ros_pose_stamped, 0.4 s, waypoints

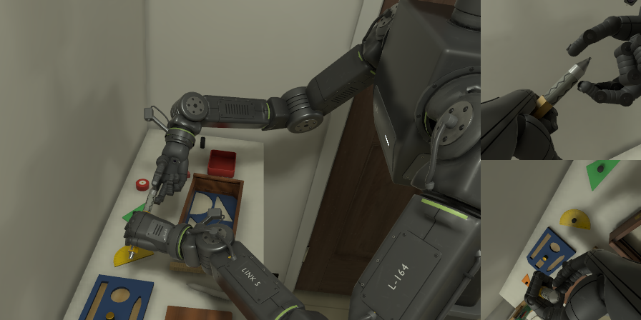R 517 30 985, 3 100 3, 7 3 -100, 27, tips 13 20 104, 20 59 105, 6 59 105, -9 34 55, -18 32 50. L 546 76 913, 56 -41 -72, -81 -10 -58, 21, tips 9 -1 104, 18 -35 54, 4 -33 54, -9 -31 50, -18 -31 46. Base. Camera 338 636 1516, 3 -82 -57, -99 -12 12
right_pose: {position: {x: 0.5173, y: 0.0298, z: 0.9847}, orientation: {x: -0.695, y: -0.014, z: -0.037, w: 0.718}}
right_gripper: {position: 0.0266}
right_thumb: {thumb_x: 0.0131, thumb_y: 0.0197, thumb_z: 0.1044}
right_index: {index_x: 0.0197, index_y: 0.0589, index_z: 0.1053}
right_middle: {middle_x: 0.0055, middle_y: 0.0589, middle_z: 0.1051}
right_ring: {ring_x: -0.0085, ring_y: 0.0339, ring_z: 0.0551}
right_little: {little_x: -0.0180, little_y: 0.0325, little_z: 0.0501}
left_pose: {position: {x: 0.5463, y: 0.0755, z: 0.9132}, orientation: {x: -0.641, y: 0.669, z: -0.371, w: 0.064}}
left_gripper: {position: 0.0210}
left_thumb: {thumb_x: 0.0087, thumb_y: -0.0007, thumb_z: 0.1044}
left_index: {index_x: 0.0176, index_y: -0.0354, index_z: 0.0535}
left_middle: {middle_x: 0.0045, middle_y: -0.0332, middle_z: 0.0540}
left_ring: {ring_x: -0.0085, ring_y: -0.0313, ring_z: 0.0500}
left_little: {little_x: -0.0176, little_y: -0.0310, little_z: 0.0463}
base: {forward: 0.0000, left: 0.0000, turn_left: 0.000}

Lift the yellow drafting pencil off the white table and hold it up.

right_pose: {position: {x: 0.5135, y: 0.0350, z: 0.9877}, orientation: {x: -0.660, y: 0.298, z: 0.038, w: 0.689}}
right_gripper: {position: 0.0268}
right_thumb: {thumb_x: 0.0132, thumb_y: 0.0197, thumb_z: 0.1044}
right_index: {index_x: 0.0195, index_y: 0.0594, index_z: 0.1054}
right_middle: {middle_x: 0.0055, middle_y: 0.0587, middle_z: 0.1051}
right_ring: {ring_x: -0.0086, ring_y: 0.0339, ring_z: 0.0552}
right_little: {little_x: -0.0176, little_y: 0.0325, little_z: 0.0495}
left_pose: {position: {x: 0.5456, y: 0.0730, z: 0.9138}, orientation: {x: -0.628, y: 0.672, z: -0.391, w: 0.031}}
left_gripper: {position: 0.0213}
left_thumb: {thumb_x: 0.0086, thumb_y: -0.0006, thumb_z: 0.1043}
left_index: {index_x: 0.0179, index_y: -0.0352, index_z: 0.0534}
left_middle: {middle_x: 0.0045, middle_y: -0.0333, middle_z: 0.0546}
left_ring: {ring_x: -0.0085, ring_y: -0.0329, ring_z: 0.0497}
left_little: {little_x: -0.0170, little_y: -0.0343, little_z: 0.0438}
base: {forward: 0.0001, left: 0.0001, turn_left: 0.000}
